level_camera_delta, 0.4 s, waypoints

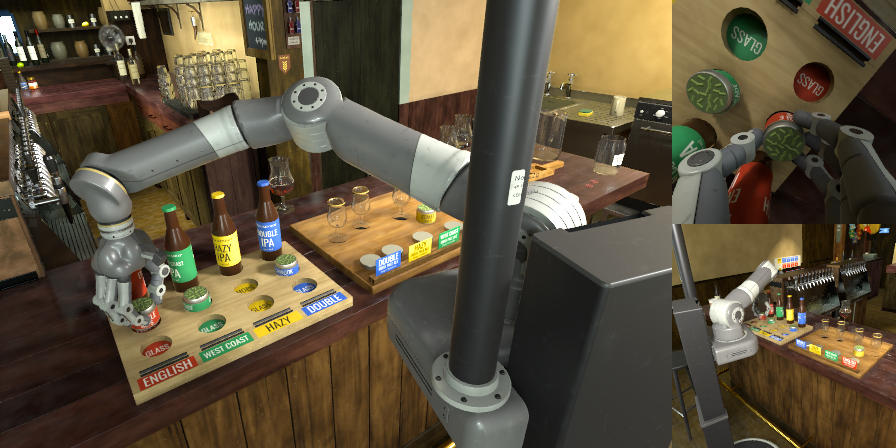R -425 552 729, 0 100 0, -44 0 -90, 50, tips 0 -38 175, 30 20 178, 0 36 178, -30 21 178. Base. Camera 622, -2 46 89, 100 4 0

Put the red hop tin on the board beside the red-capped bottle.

R500507503499500500485t500527492i500486495m500485497r500486495 B500500500
